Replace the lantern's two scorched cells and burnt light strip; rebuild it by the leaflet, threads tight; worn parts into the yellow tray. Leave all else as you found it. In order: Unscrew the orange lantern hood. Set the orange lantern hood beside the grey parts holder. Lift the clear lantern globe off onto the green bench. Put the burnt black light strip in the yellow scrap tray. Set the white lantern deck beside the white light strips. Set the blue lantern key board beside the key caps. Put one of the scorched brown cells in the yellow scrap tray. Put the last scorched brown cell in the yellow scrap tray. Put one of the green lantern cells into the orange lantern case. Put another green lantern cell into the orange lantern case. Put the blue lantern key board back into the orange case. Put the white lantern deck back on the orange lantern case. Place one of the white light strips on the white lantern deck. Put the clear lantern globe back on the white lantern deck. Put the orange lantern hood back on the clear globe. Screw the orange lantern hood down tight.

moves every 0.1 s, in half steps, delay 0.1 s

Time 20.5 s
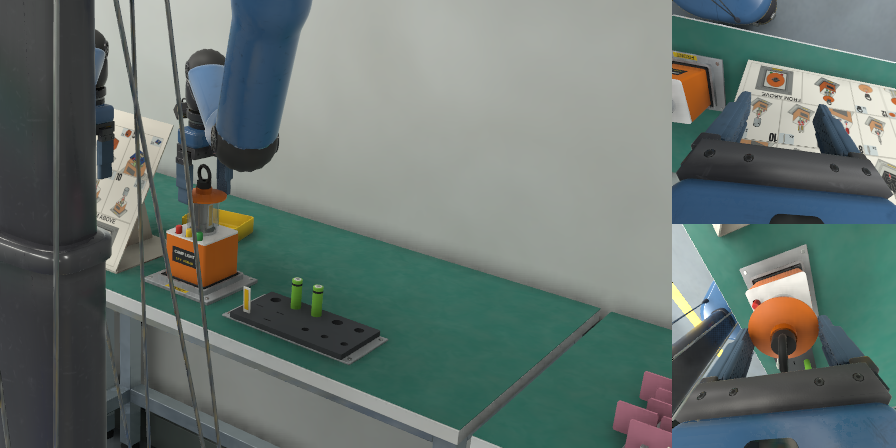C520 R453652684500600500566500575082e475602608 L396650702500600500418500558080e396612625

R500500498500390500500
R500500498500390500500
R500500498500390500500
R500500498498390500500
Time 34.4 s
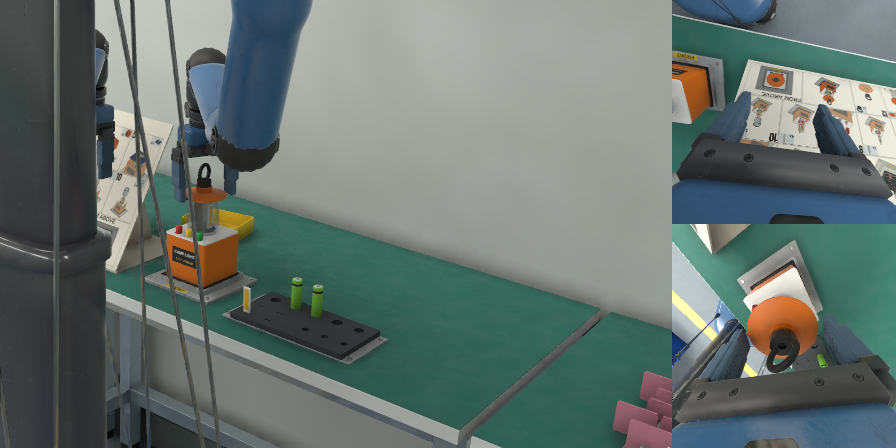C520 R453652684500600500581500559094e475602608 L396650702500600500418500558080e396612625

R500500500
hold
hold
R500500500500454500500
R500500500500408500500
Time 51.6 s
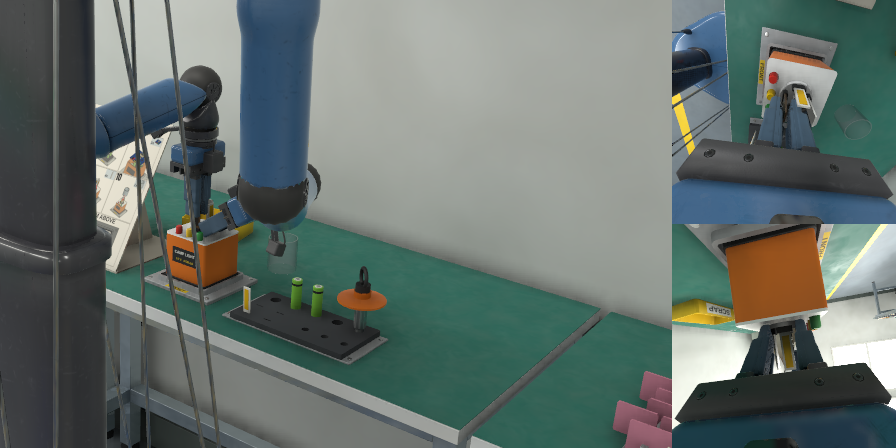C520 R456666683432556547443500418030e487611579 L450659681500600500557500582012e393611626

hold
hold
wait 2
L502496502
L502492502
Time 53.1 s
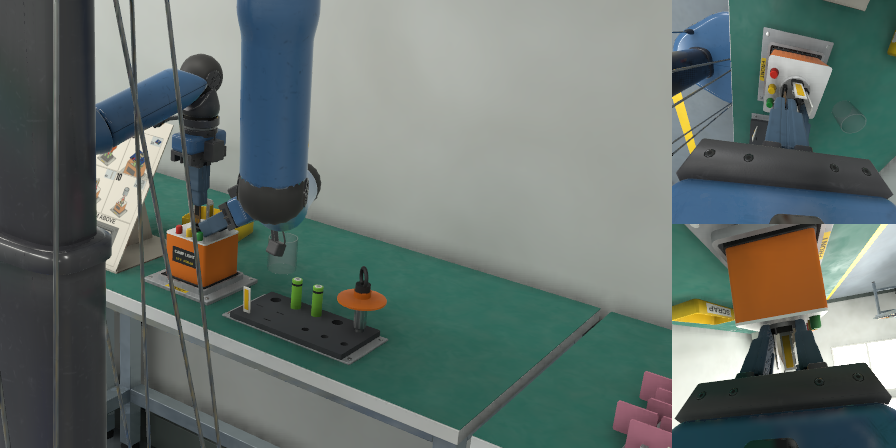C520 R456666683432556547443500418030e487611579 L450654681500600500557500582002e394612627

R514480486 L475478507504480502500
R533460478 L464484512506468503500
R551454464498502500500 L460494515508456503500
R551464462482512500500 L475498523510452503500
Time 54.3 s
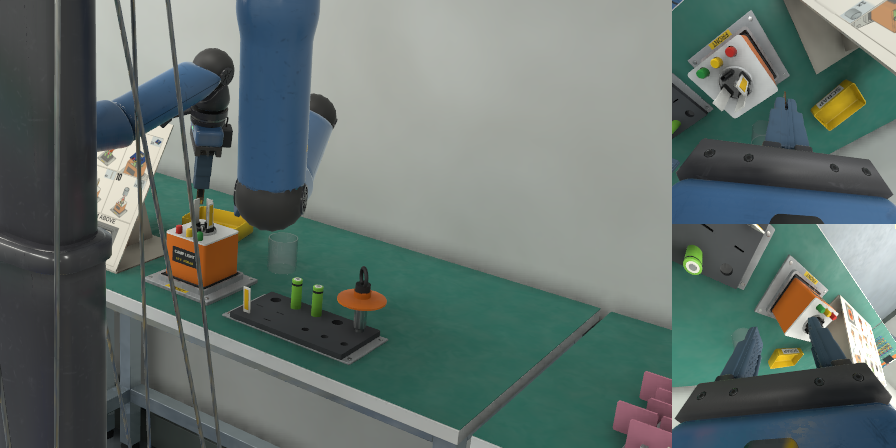C520 R478654667464590526407468483060e487612573 L450653702491598516473483595002e402611635

R540488473457572475500 L530510550515454494500
R537488474463570473500 L530512550515454494500
R535490476471564472500 L529516548515454494500
R520494484484540482500 L522518549515454492500
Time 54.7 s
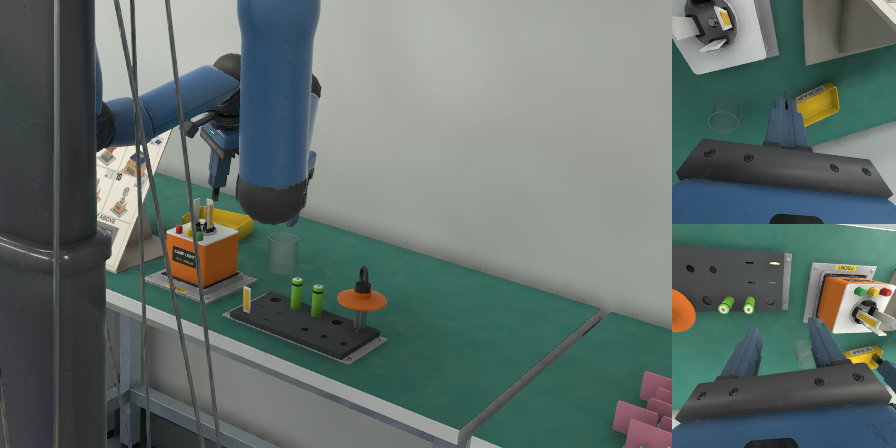C520 R485652661488599509408485535060e487611579 L455655711489597521445476580002e409610642

R507496495495514493500 L516518548515454492500
L508520547515454492500
L502522549517454490500
L494524550518456488500
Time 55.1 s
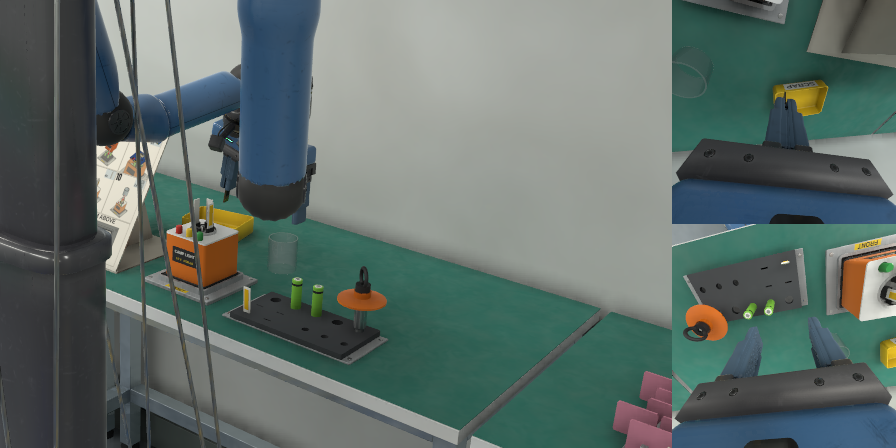C520 R489650659500600500419500558060e487611581 L460659723485595527419473553002e415607649

L486526551516456488500
L484526550516456488500
L486526551518456488500
L486526551520456486500
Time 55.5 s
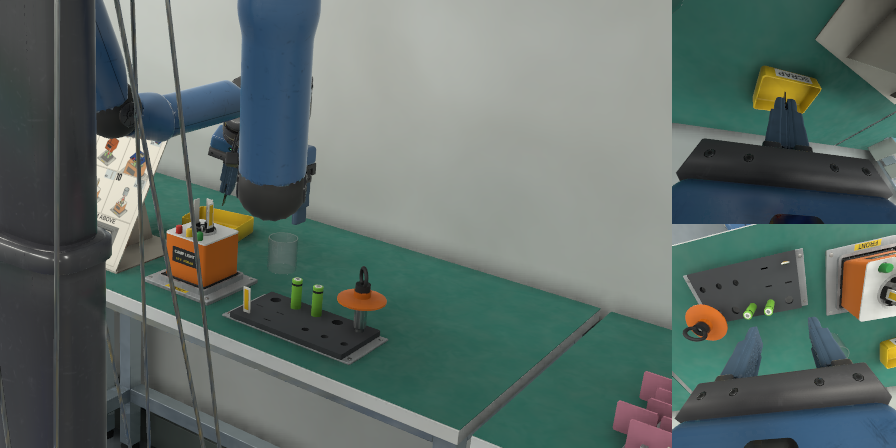C520 R489650659500600500418500558060e487611581 L458665735482592534404477514002e417605654

L486526549520456486500
L484526550518456486500
L484526548518458484500
L486524547518460484500
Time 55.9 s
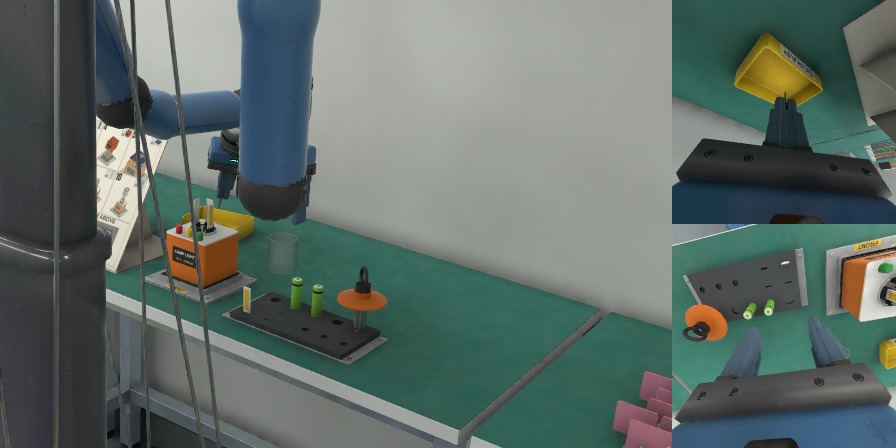C520 R489650659500600500418500558060e487611581 L455671745479590539403485483002e420602660

L489520541516466486500
L493512523509480491500
hold
hold
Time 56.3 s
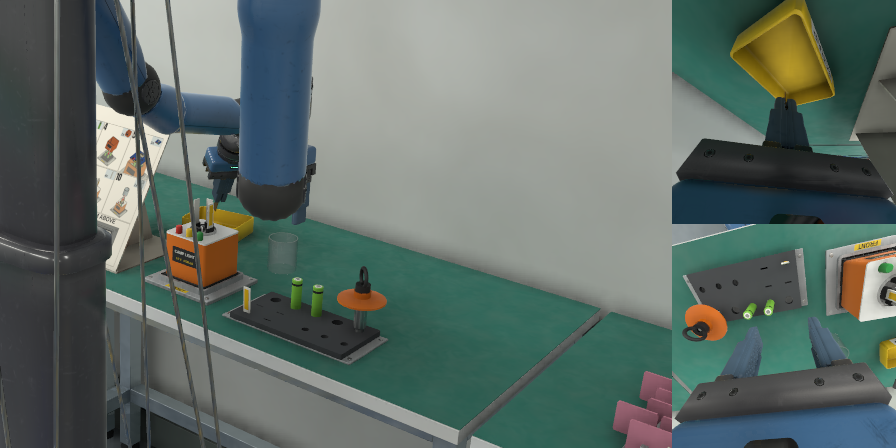C520 R489650659500600500418500558060e487611581 L452676755477587544411500455002e422599667

L500498498
hold
hold
hold
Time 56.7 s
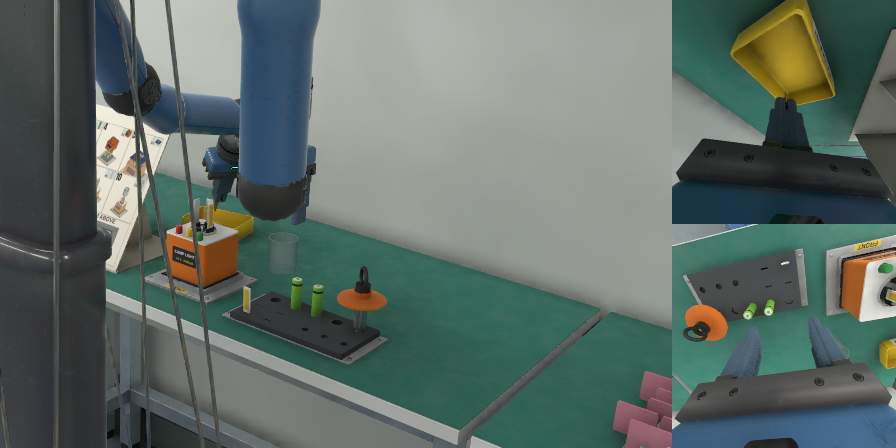C520 R489650659500600500418500558060e487611581 L452676755478587544411500455002e422599667

L498498498
L498498498
hold
hold
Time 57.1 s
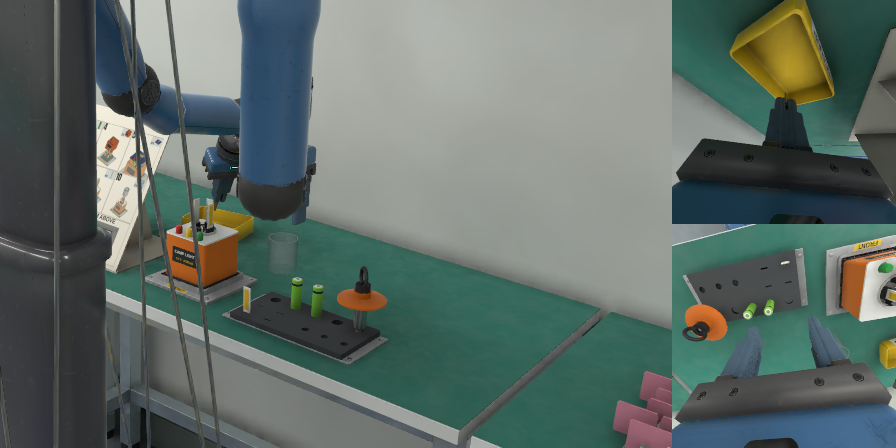C520 R489650659500600500418500558060e487611581 L452676754478587544411500455002e422599666

L500518500
L500536500
L500540498
L498536498500500500522
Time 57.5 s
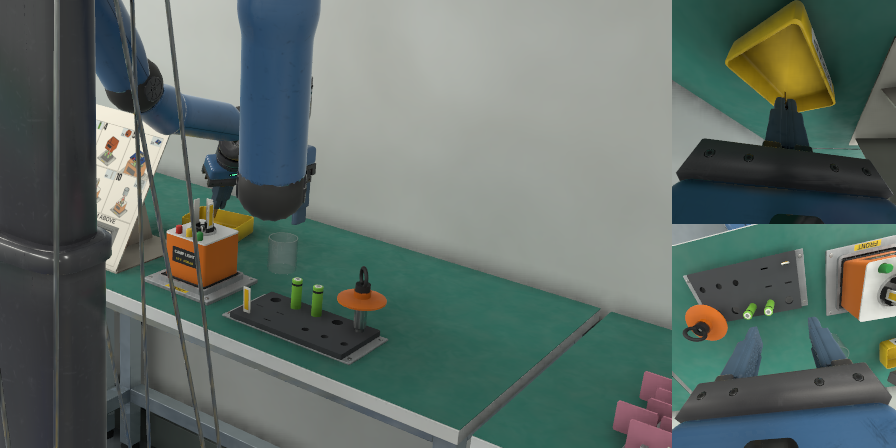C520 R489650659500600500418500558060e487611581 L452680754477587544411500455002e423598668

L498522498
hold
hold
L500498500
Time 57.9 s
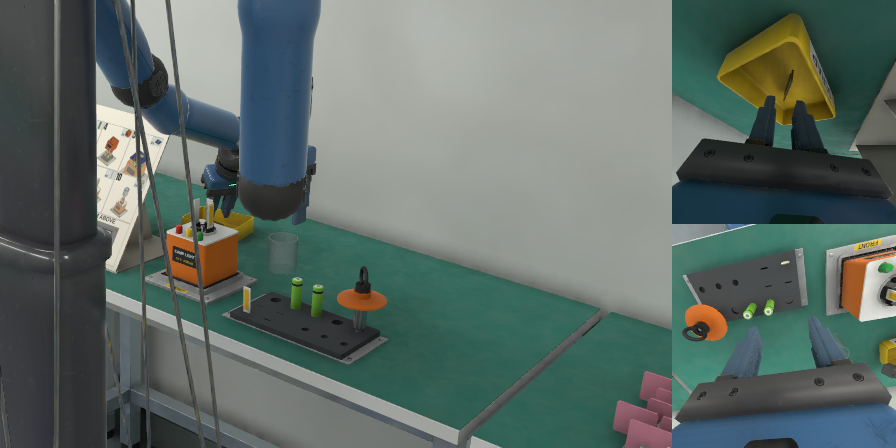C520 R489650659500600500418500558060e487611581 L452685754477587544411500455024e425596670

hold
hold
hold
L502474496
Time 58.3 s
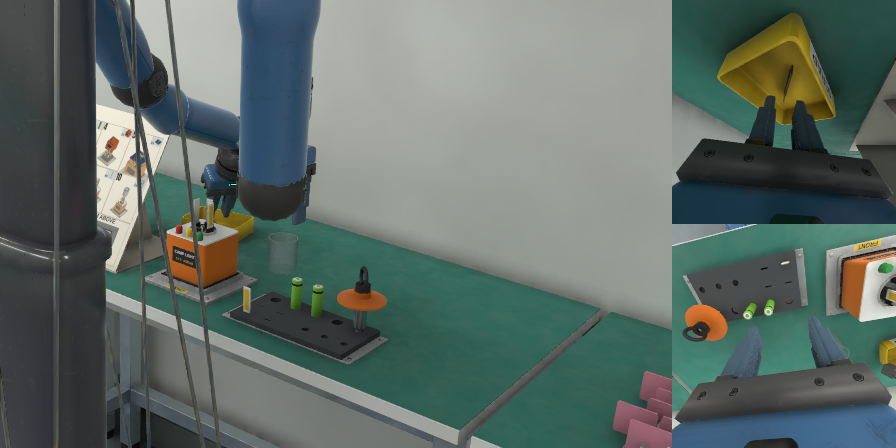C520 R489650659500600500418500558060e487611581 L452685754477587544411500455024e425596670

L508448487
L512438467496506502500
R498500498 L514438447492512503500
L521442426487518505500
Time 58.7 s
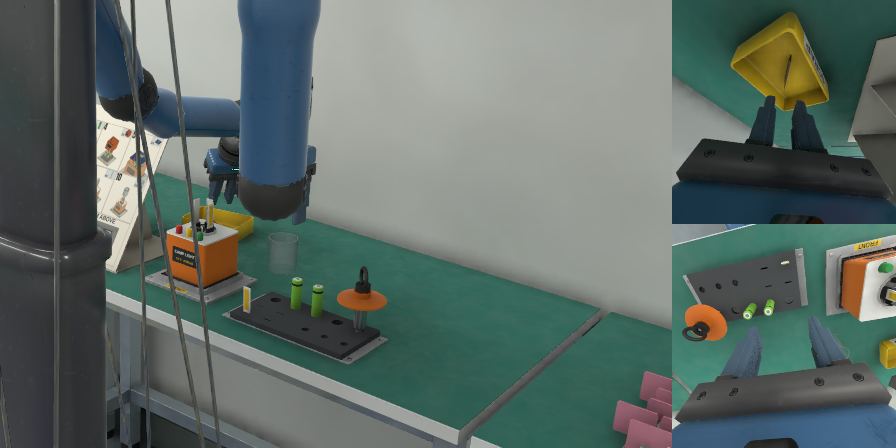C520 R489650659500600500418500558060e487611581 L454676751478587544410499456024e422601664

L523448412483524506500
L519454406481526506500
L514456403479528506500
L502460402479528506500
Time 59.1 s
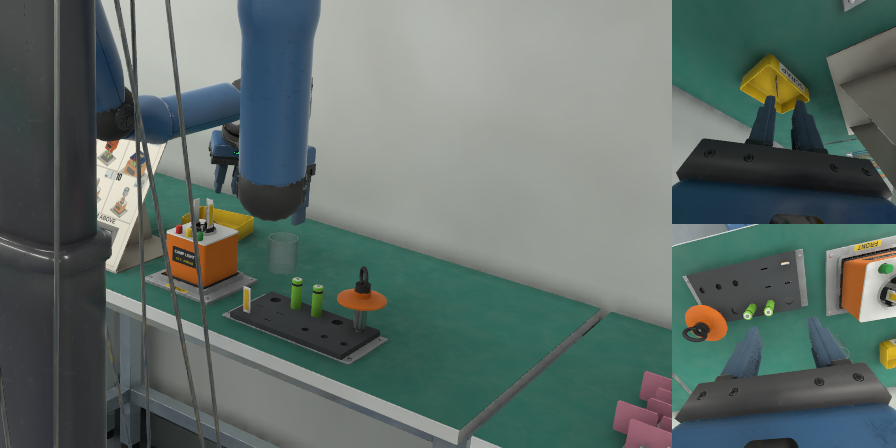C520 R489650659500600500418500558060e487611581 L458664733482591537404492472024e416606651

L490464400479530504500
L476468398482530502500
L463470403482528502500
L450476409482530502500
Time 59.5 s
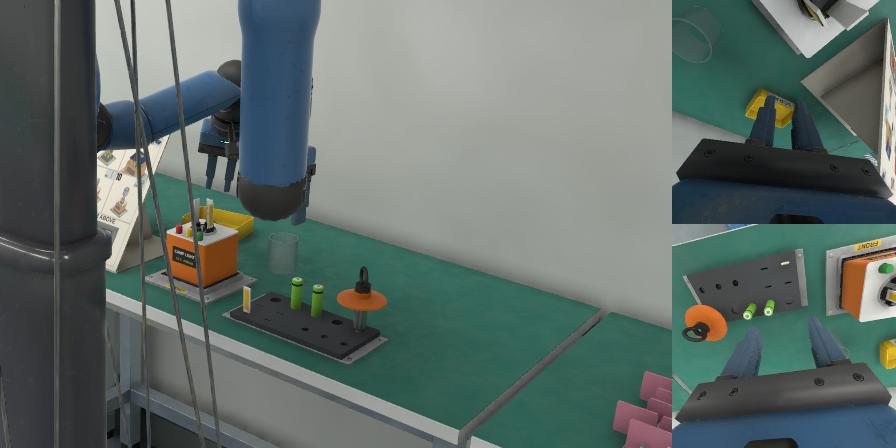C520 R489650659500600500418500558060e487611581 L455655709487596527401487499024e407610640

L437480418480532502500
L421486438480534500500
R496500503 L408494461480536498500
R476500517 L399500484482534498500
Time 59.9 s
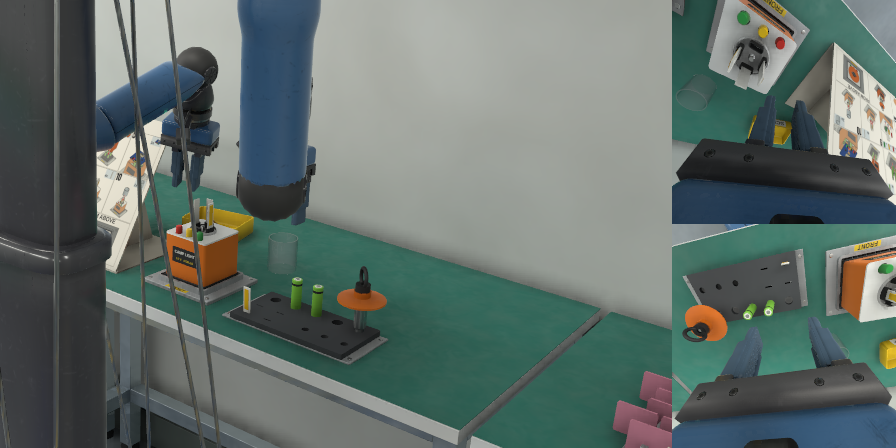C520 R489650659500600500418500558060e487611581 L440651694493599515404489525024e395612627

R452500534 L399504504484530498500
R429498552 L398506514486530496500
R414498562 L401508516486528496500
R410500564 L418506514488524499500
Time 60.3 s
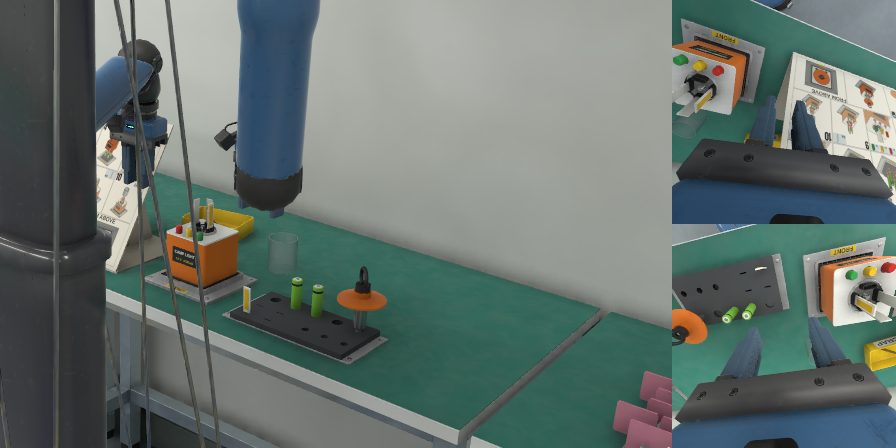C520 R477650668500600500418500558060e485610588 L418651694498600505412496548024e392611619

R410500562 L438504513492518499500
R414502560 L465502506496510500500
R423508551 L488500501
R447526536
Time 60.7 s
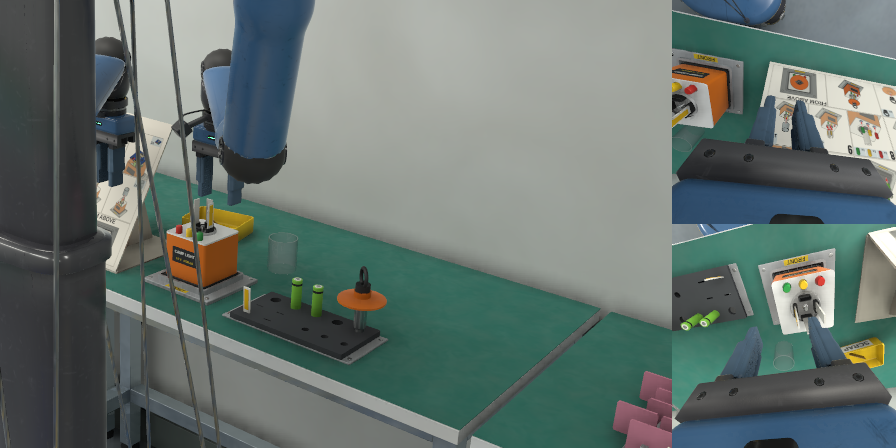C520 R458651681500600500418500558060e478605603 L407652697500600500418500558024e395611619

R474540519
R491530507
R498510502
hold
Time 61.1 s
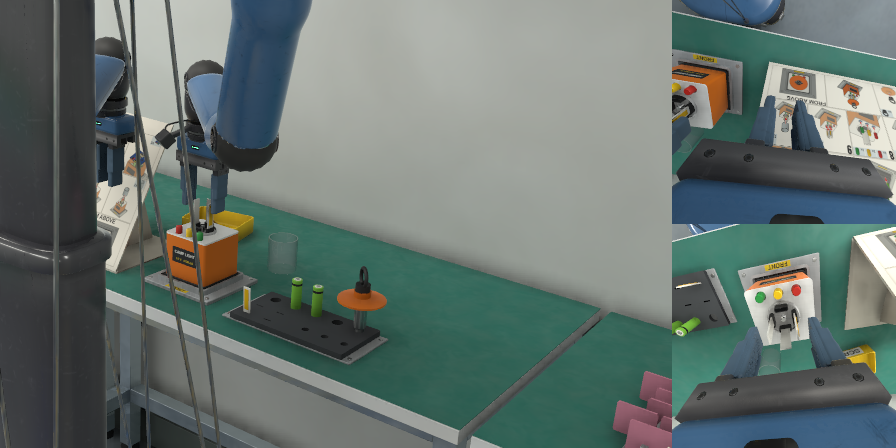C520 R452657685500600500418500558060e475602608 L407652697500600500418500558024e395611619

hold
R502518498500498500500
R502538498
R502546498
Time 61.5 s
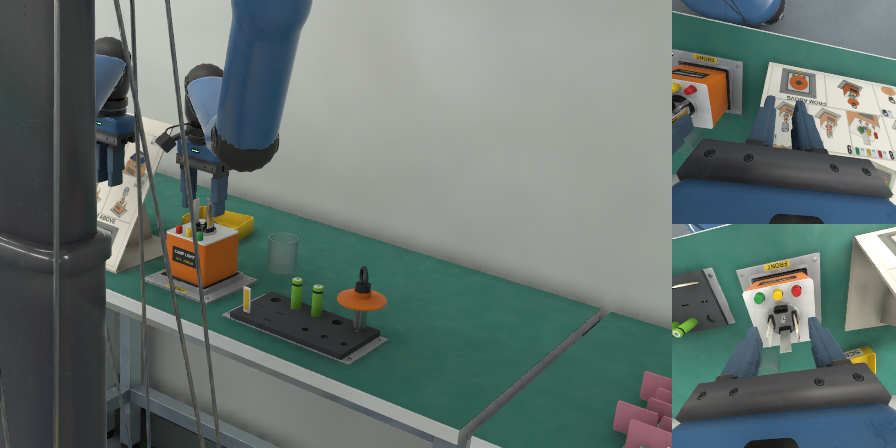C520 R452660685500600500418500557060e475602608 L407652697500600500418500558024e395611619

R502542500
R500526500
R500508498
hold
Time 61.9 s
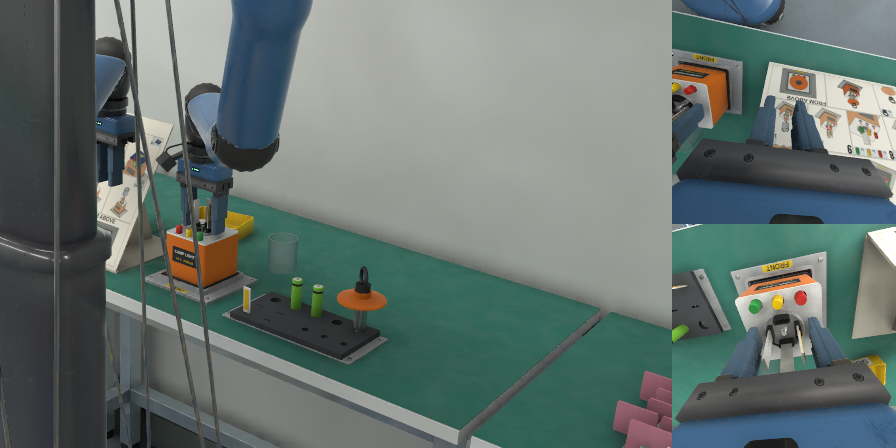C520 R452667685500600500418500557060e475602608 L407652697500600500418500558024e395611620

R500500500500500500468
hold
R500498500
hold
hold
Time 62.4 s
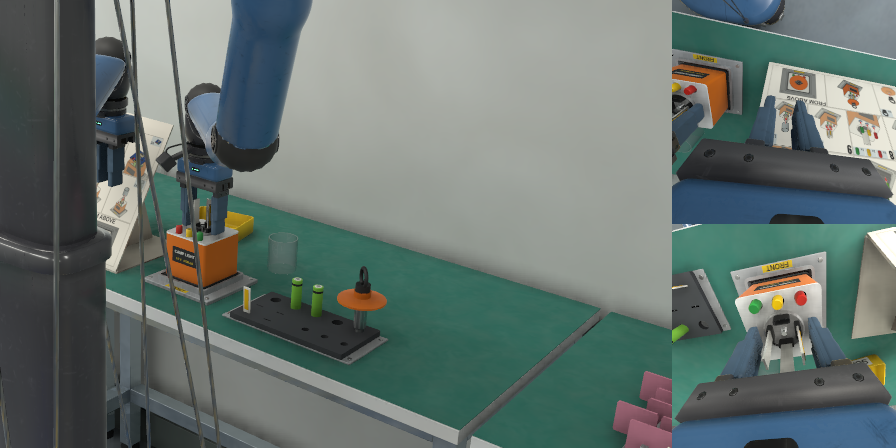C520 R452667685500600500418500557058e475602608 L407652697500600500418500558024e395611620

hold
hold
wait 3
R500472500
R500446500
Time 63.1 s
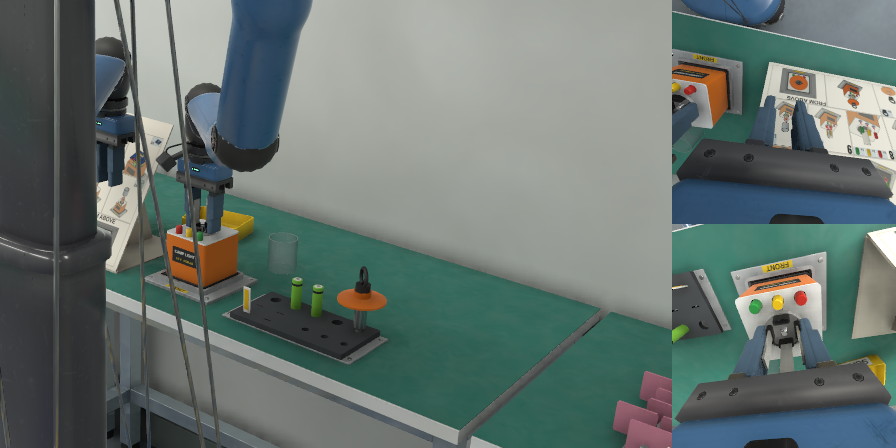C520 R452667685500600500418500557041e475602608 L407652697500600500418500558024e395611620

R506440497
R519448494
R546472489
R573496483
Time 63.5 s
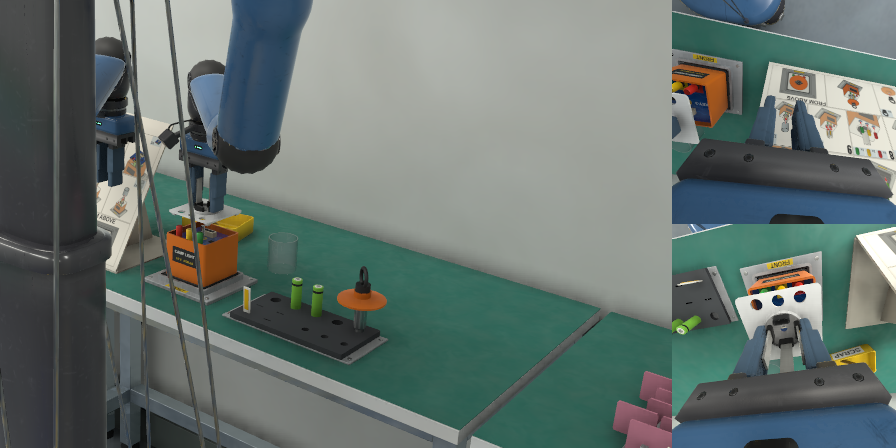C520 R454656684500600501418500557041e476603607 L407652697500600500418500558024e395611620

R591508479
R604512476
R606516474
R606518474
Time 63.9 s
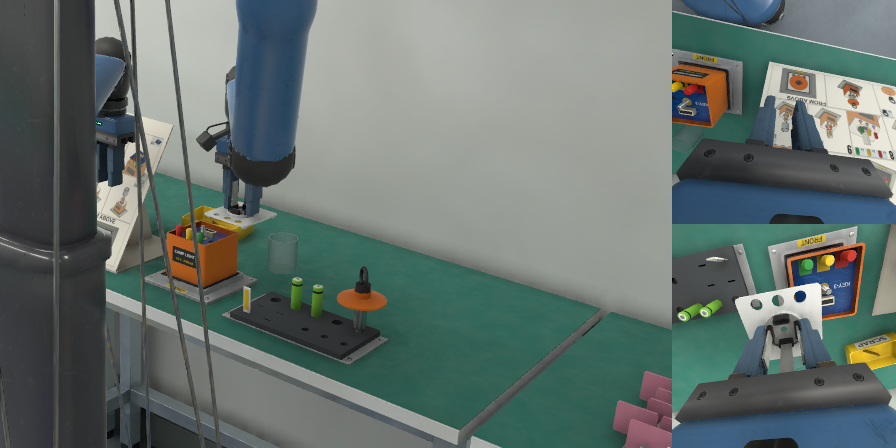C520 R473656680499600500418499557041e483606601 L407652697500600500418500558024e395611620

R604524476
R602532476
R597540477
R595546477
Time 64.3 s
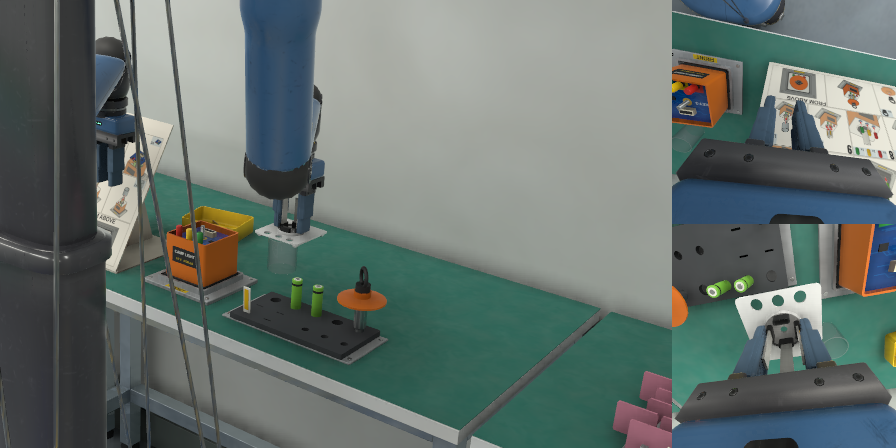C520 R493661675499600500418499557041e489608595 L407652697500600500418500558024e395611620

R597548477
R595546479
R585548482
R568550484
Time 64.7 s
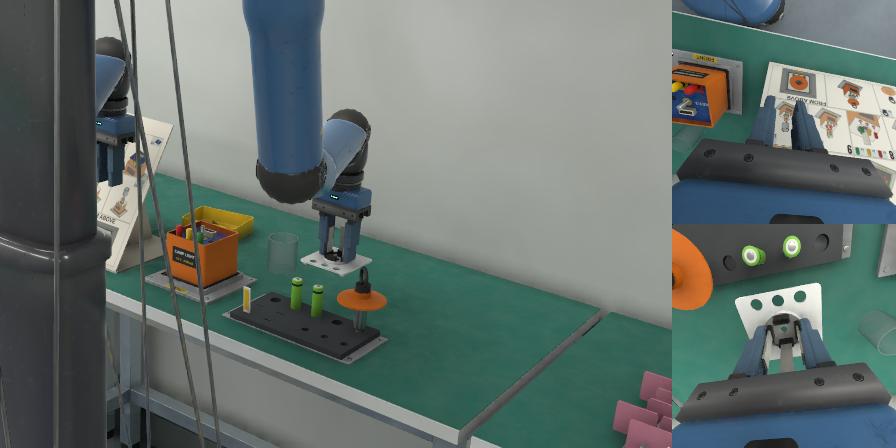C520 R517672669499600500418499557041e494608593 L407652697500600500418500558024e395611619

R544552489
R521552494
R506550499
R500544500
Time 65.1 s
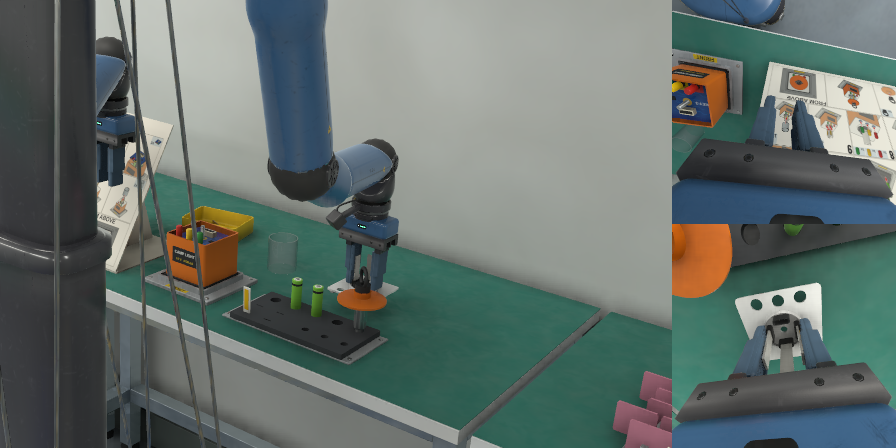C520 R528684667500600500418500557041e497607595 L407652697500600500418500558024e395611619

R500528500
R500514500500502500519
hold
hold
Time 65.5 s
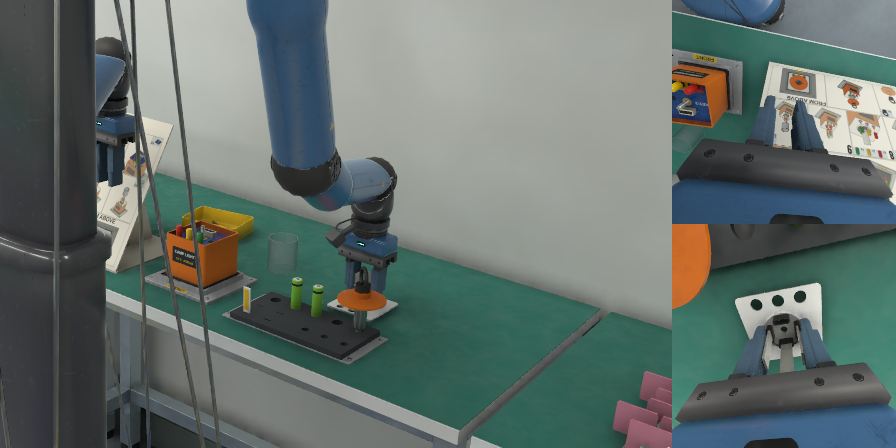C520 R528691667500600500418500557041e498607597 L407652697500600500418500558024e395611619

hold
hold
hold
hold
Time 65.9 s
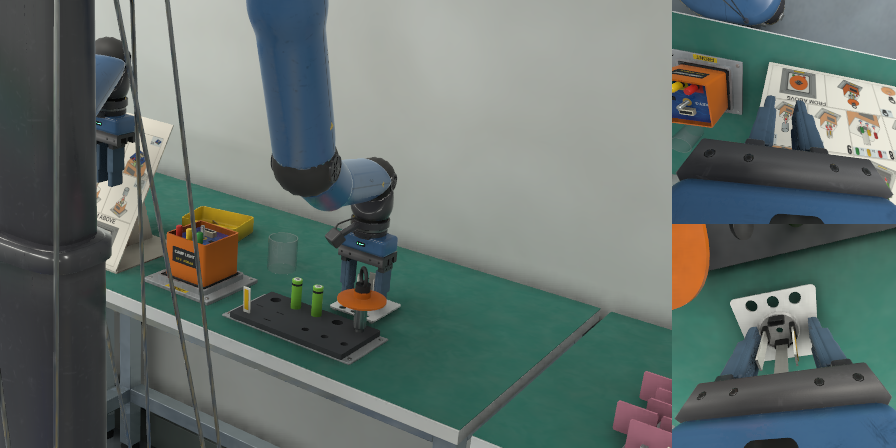C520 R528691667500600500418500558060e498607597 L407652697500600500418500558024e395611619

hold
R500474500
R500446500
R498426502
R492418501500500500480
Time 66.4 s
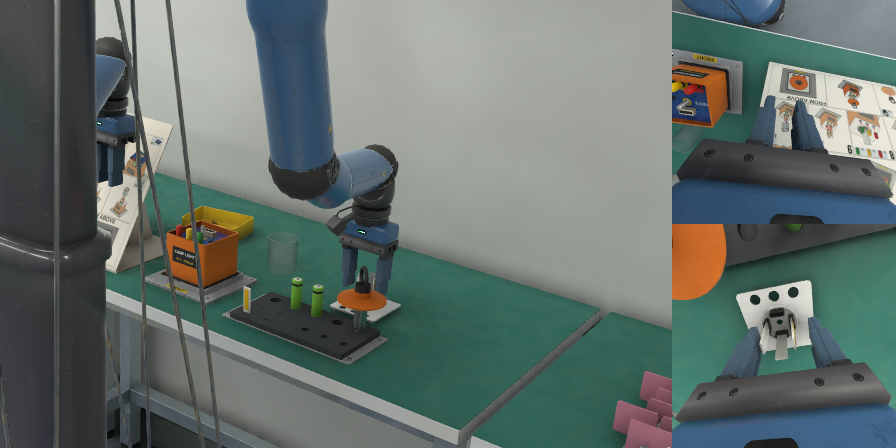C520 R528685667500600500418500558060e497607595 L407652697500600500418500558024e395611620

R471428507
R446448512
R423466519
R409478523
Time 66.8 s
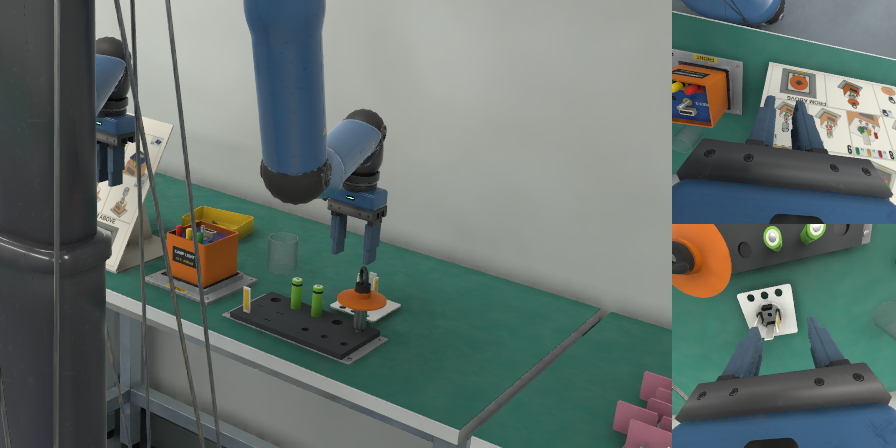C520 R520669669500600500418500558050e495608593 L407652696500600500418500558024e395611620

R403484523
R403484523
R403482523
R402482525
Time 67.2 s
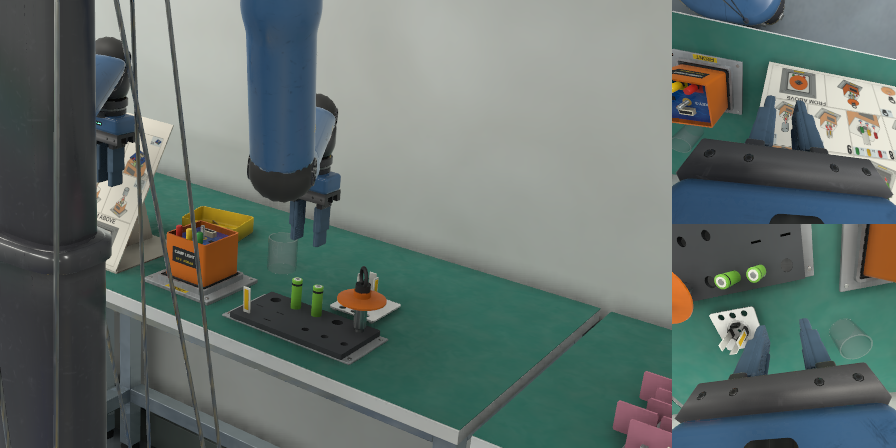C520 R498666674501600500418501558040e490608594 L407652697500600500418500558024e395611620

R404486527
R404490529
R403492533
R405496535
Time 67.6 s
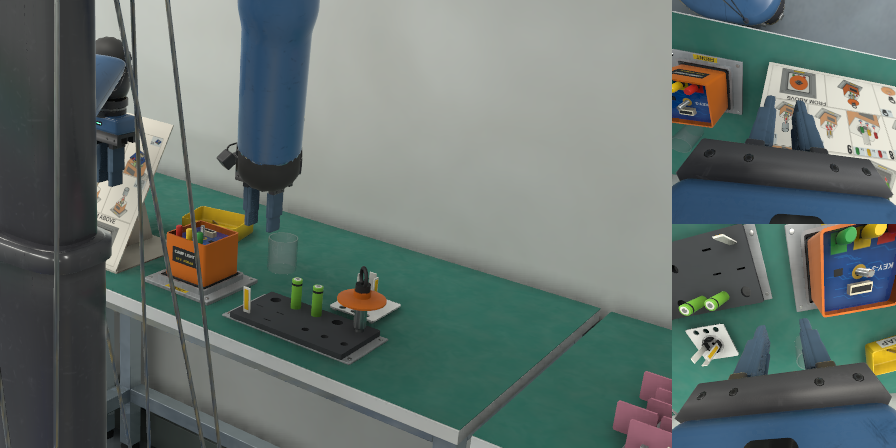C520 R480663679501600500418500558040e485607600 L407652697500600500418500558024e395611620

R409496535
R418498532
R441504523
R466510514
